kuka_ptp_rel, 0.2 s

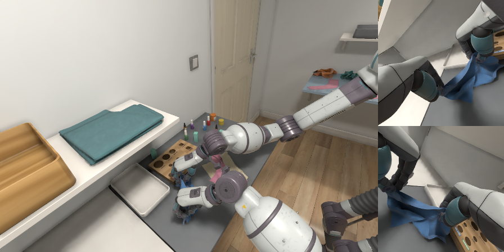R joints 62 6 -43 81 12 -61 25, 857 116 80, 20 8 -98, 92 34 21, 0, tips 19 53 151, 27 70 154, 6 67 153. L joints 47 32 -27 104 8 -72 42, 793 258 90, 21 4 -98, -96 -18 -21, 0, tips 20 -53 150, 25 -70 154, 6 -66 153. Torso joints 483. Base. Camera 624 604 755, 27 -78 -57, -96 -27 -9

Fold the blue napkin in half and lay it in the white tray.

R: PTP_REL {A1 -0.93, A2 1.13, A3 0.34, A4 2.73, A5 -1.23, A6 4.45, A7 -0.44}
R: GRIP(0.1)
R: SET_index({index_x 0.1, index_y -1.0, index_z -0.2})
L: PTP_REL {A1 -2.14, A2 -0.88, A3 0.23, A4 3.51, A5 -8.25, A6 -0.14, A7 4.30}
